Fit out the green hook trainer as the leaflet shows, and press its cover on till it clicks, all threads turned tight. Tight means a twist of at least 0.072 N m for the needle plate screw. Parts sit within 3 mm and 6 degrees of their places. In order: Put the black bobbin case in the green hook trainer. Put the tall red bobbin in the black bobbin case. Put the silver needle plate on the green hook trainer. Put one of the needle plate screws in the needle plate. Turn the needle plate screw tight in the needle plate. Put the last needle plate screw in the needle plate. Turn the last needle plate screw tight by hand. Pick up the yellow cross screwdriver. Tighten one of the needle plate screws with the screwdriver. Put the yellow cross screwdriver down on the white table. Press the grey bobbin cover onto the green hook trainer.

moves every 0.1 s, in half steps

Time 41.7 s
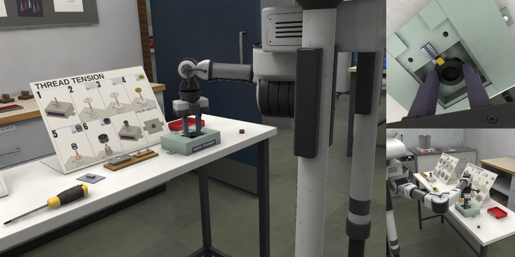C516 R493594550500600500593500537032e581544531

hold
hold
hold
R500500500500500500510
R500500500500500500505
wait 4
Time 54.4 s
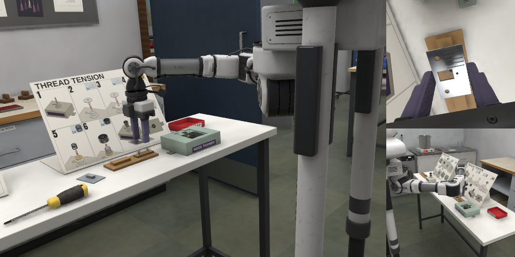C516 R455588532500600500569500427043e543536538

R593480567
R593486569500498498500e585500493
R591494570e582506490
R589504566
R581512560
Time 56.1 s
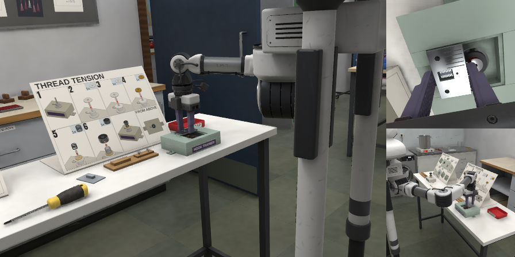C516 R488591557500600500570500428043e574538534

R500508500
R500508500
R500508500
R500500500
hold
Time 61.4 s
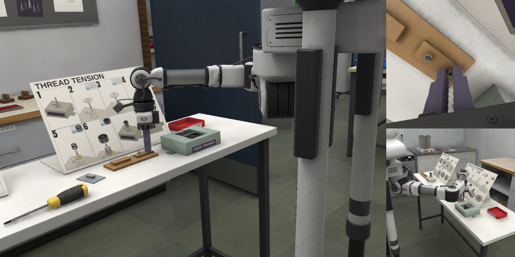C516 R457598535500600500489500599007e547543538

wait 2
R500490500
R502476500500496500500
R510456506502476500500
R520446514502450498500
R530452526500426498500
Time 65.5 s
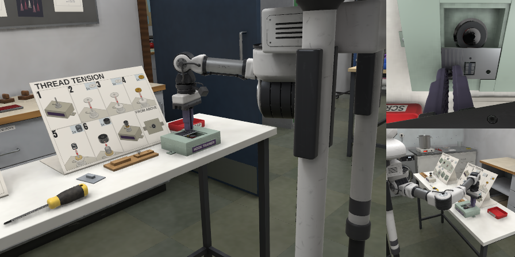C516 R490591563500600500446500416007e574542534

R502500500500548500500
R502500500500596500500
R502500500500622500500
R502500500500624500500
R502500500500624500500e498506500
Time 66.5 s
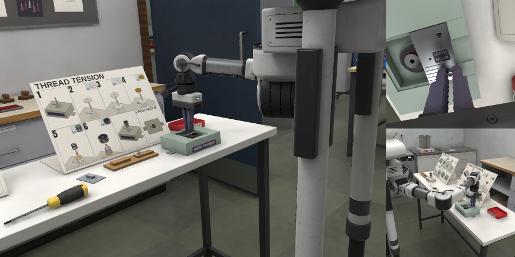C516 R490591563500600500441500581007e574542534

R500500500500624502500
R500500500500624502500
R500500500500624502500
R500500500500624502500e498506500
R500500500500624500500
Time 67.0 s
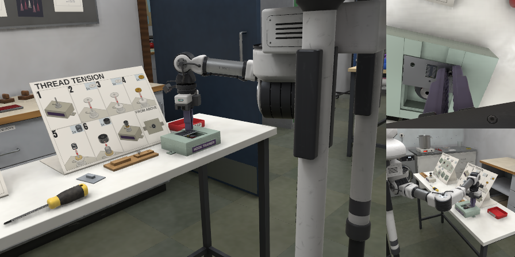C516 R490591563500600500544500590007e574544534

R500500500500624500500
R500500500500624500500e496508501
R500500500500624502500
R500500500500626502500e506484499
R500500502500626500500
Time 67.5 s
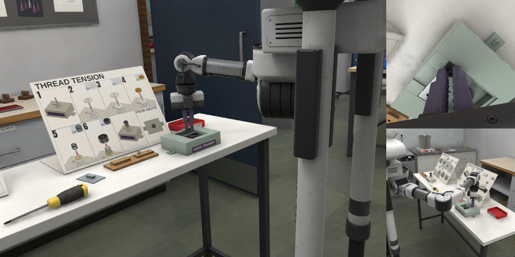C516 R490591563500600500600500502008e574544534

R500500502500624500500
R500500502500624500500
R500500502500624500500
R500500502500624502500
R500500502500624502500
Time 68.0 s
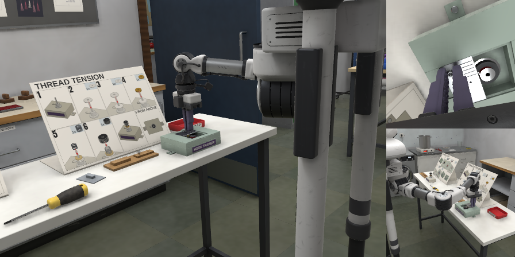C516 R490591563500600500548500412008e574543534

R502500500500618500510
R502500500500578500507
R502500500500532500500
hold
hold
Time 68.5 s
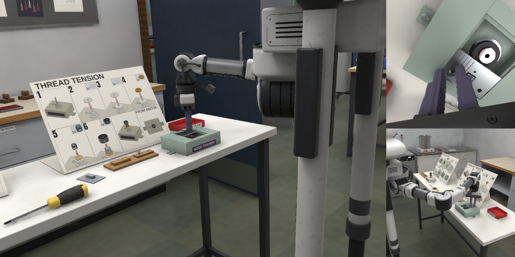C516 R490591563500600500505500400015e575543534

hold
R500500500500492500500
R500500500500450500500
R500500500500404498500
R500500500500378498500
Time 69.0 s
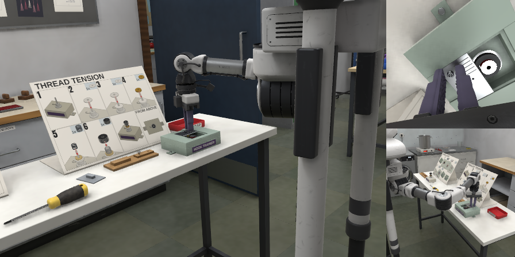C516 R490591563500600500547500411015e575542534

R500500500500374500500
R500500500500372500500
R500500500500372500500e500500500
R498500500500372500500
R498500500500372500500
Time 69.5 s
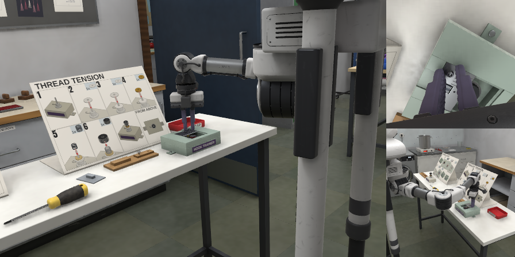C516 R490591563500600499600500503015e575541534

R500500500502372500500
R500500500502374500500e500502500
R500500500500374500500
R500500500500372498500
R500500500500372500500
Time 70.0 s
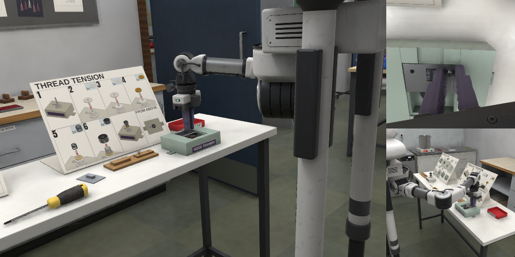C516 R490591563500600500541500591015e575541534

R500500500500372500500
R500500500500372500500
R500500500500372498500e498502500
R500500500500372498500
R500500500500374500500
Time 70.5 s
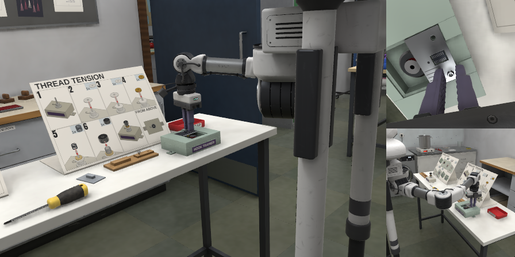C516 R490591563500600500436500577015e575540534

R500500500500374500500
R500500500500380500500
R500500500500422500500
R500500500500468500500
hold
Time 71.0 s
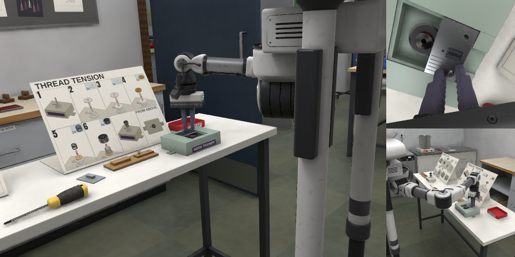C516 R490591563500600500402500519015e575540533

hold
R500500500500500498485
R500500500500508500500
R500500500500550500500e498506500
R502500500500596500500
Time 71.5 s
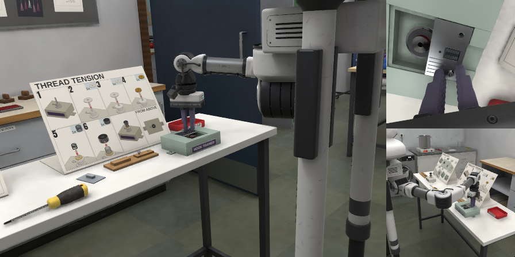C516 R490591563500600500409500540011e575540534

R500500500500622500500
R500500500500626500500
R500500500500628502500e500504500
R500500500500628502500
R500500500500628500500
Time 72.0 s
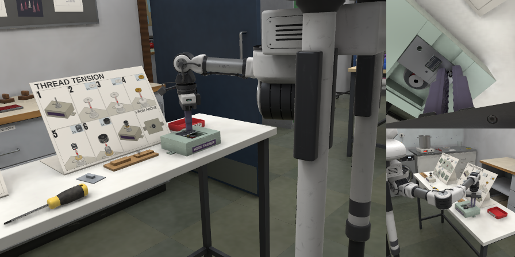C516 R490591563500600500495500600007e575541534

R502500500500628500500
R502500500500628500500
R502500500500626500500
R500500500500626500500
R500500500500628500500
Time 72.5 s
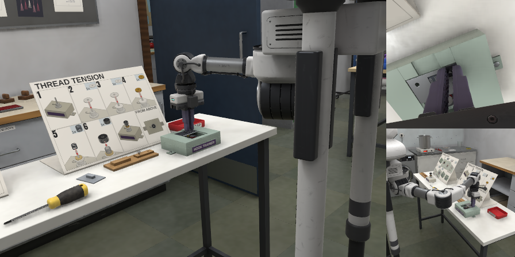C516 R490591563500600500588500548007e575540534

R500500500500628500500
R502500500500628500500
R502500500500628500500
R500500500500628500500
R500500500500628500500
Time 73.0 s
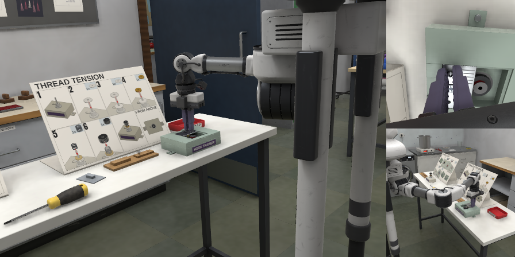C516 R490591563500600500581500442007e575538533

R500500500500628500500
R500500500500626500500
R500500500500618500510
R500500500500578500507
R500500500500534500500
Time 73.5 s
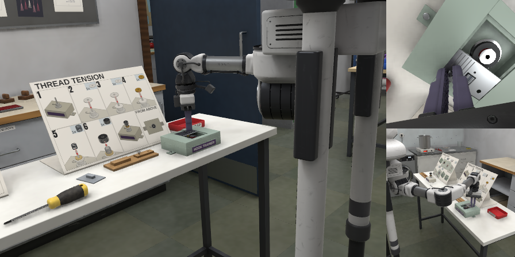C516 R490591563500600500505499400010e575537533

hold
R500500500500492500500
R500500500500448500500
R500500500500404500500
R500500500500378500500
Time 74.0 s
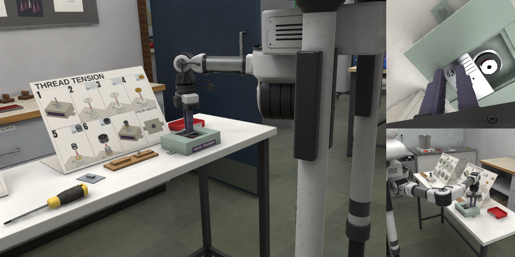C516 R490591563500600500546500411014e575537533

R500500500500374500500
R500500500500372500500
R500500500500372500500
R500500500500372500500
R500500500502372500500
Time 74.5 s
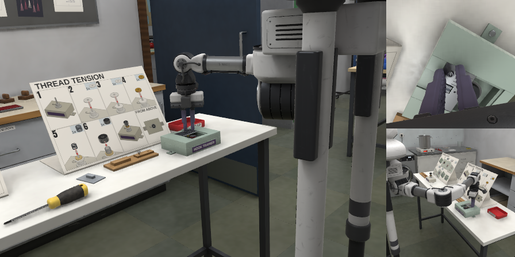C516 R490591563500600499600500503014e575537533

R500500500502372500500
R500500500500372498500
R500500500500374498500
R500500500500374500500
R500500500500372500500
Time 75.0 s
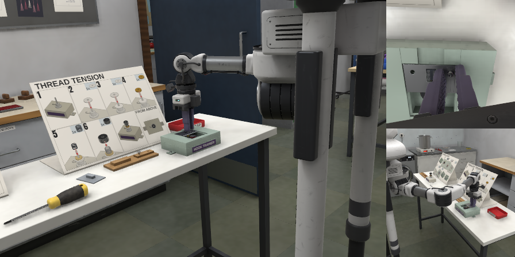C516 R490591563500600500542500591014e575537533

R500500500500372500500
R500500500500372498500
R500500500500372498500
R500500500500372500500
R500502500500372500500
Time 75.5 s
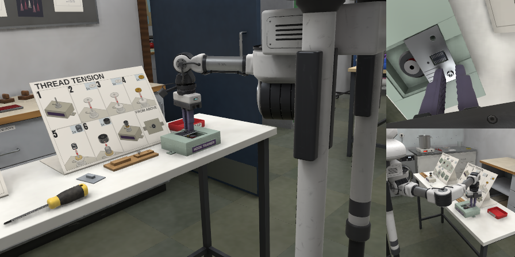C516 R490591563500600500436500577014e575537533

R500500500500372500500
R500500500500372498500
R500500500500374498500
R500500500500374498500
R500500500500372500500
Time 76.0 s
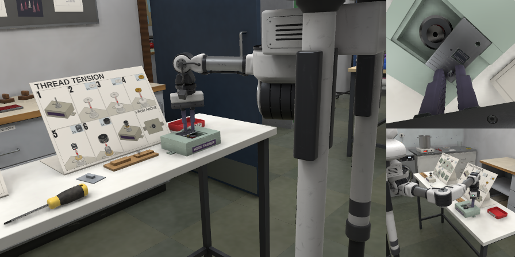C516 R490591563500600500403500477014e575537533

R500500500500380500500
R500500500500422500500
R500500500500468500500
hold
hold
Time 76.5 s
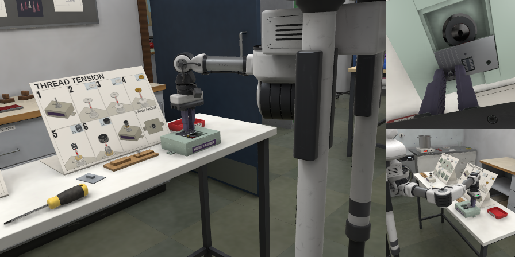C516 R490591563500600500423500436014e575537533

R500500500500500500485e498524502
Re496526501
hold
hold
hold
hold
